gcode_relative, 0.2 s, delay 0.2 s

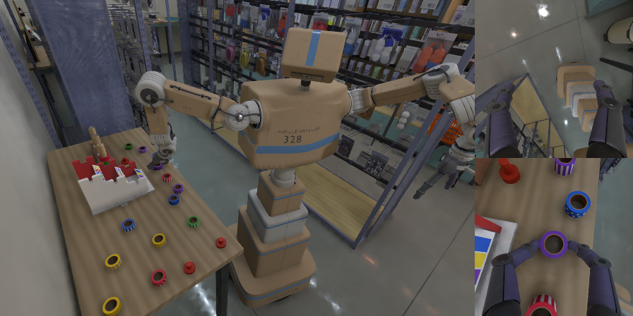R -228 -580 17, -52 -25 -82, -44 90 1, 41, tips 0 -29 146, 0 29 146. L 453 280 234, 0 0 -100, 0 -100 0, 126, tips 0 75 146, 0 -74 147. Base. Camera 758 -560 772, -74 30 -60, 34 94 5

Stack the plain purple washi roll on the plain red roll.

T1 G91 G1 X-0.8 Y-3.9 Z13.2 A0.0 B0.0 C0.2 S23.7
T1 M100 (thumb) 0.0 7.5 -2.3
T1 M100 (index) 0.0 -11.2 -3.4
